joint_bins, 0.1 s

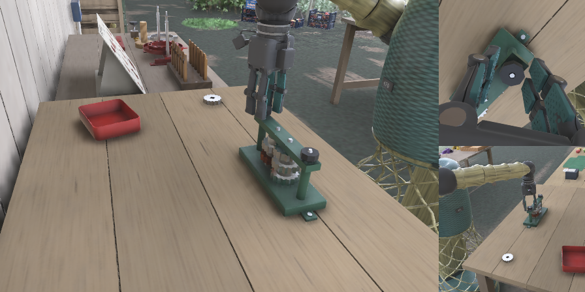R joints 116 5 78 97 -64 -78 -43, 602 238 131, 0 0 -100, -77 -64 0, 42. Torso joints 520. Base. Camera 742 909 418, -6 -86 -50, -100 4 4

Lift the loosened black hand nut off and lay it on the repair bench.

131 127 124 128 131 132 166 95 129 128 128 128
